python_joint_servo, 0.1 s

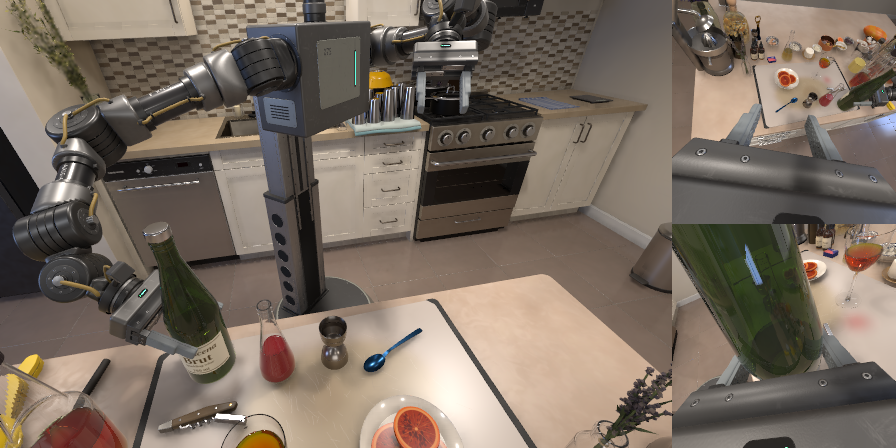R joints 115 122 -131 82 -35 43 -141, 289 -673 113, 79 39 -47, 44 -90 0, 81. L joints 98 -8 -69 86 -66 -17 -66, 508 -240 408, 31 -70 -64, -91 -41 0, 62. Torso joints 883. Camera 677 -819 535, -49 68 -55, 83 56 -3
right.servo_j([2.005, 2.123, -2.281, 1.440, -0.614, 0.758, -2.468])
right.gripper.move(0.081)
left.servo_j([1.704, -0.137, -1.208, 1.509, -1.144, -0.299, -1.150])
left.gripper.move(0.062)
torso.move(0.883)

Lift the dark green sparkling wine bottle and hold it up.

right.servo_j([1.985, 2.127, -2.250, 1.457, -0.621, 0.754, -2.458])
right.gripper.move(0.071)
left.servo_j([1.704, -0.135, -1.206, 1.514, -1.146, -0.300, -1.146])
